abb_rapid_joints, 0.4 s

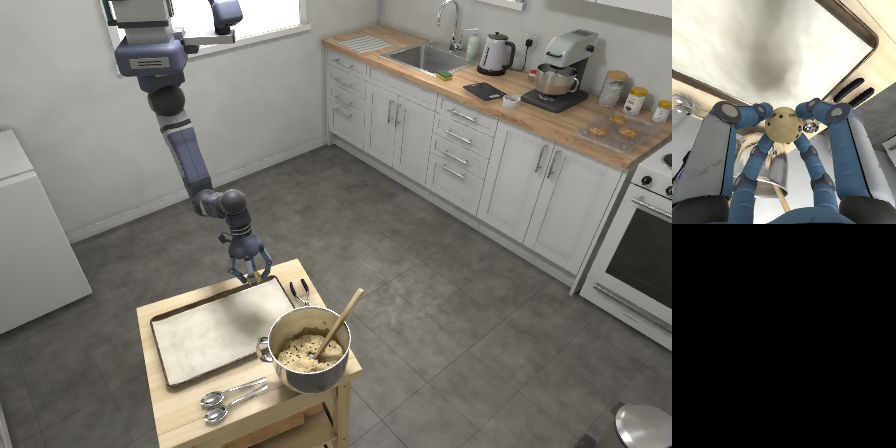R joints 61 21 107 -1 -114 -64, 221 -392 1015, 12 -22 -97, 99 9 10, 40, tips 0 -28 147, 29 1 147, 0 27 146, -28 0 146. Torso joints 577. Base. Camera 334 -1422 2022, 10 77 -62, 99 -14 0
MoveAbsJ [60.6,21.4,106.6,-0.6,-113.6,-64.3], vmax, fine, tool0;
g_MoveTo 39.9;
Set_thumb [0.0,-28.5,147.0];
Set_index [28.6,0.8,146.8];
Set_middle [-0.3,27.4,146.4];
Set_ring [-27.6,0.3,146.3];
Set_torso [577.3];
Set_base [0.0,0.0,0.0];

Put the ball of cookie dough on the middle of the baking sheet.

MoveAbsJ [64.9,23.3,99.4,0.3,-113.2,-68.8], vmax, fine, tool0;
g_MoveTo 25.1;
Set_thumb [0.0,-26.4,146.7];
Set_index [25.4,-0.1,145.9];
Set_middle [-0.3,24.9,145.7];
Set_ring [-25.3,0.1,145.6];
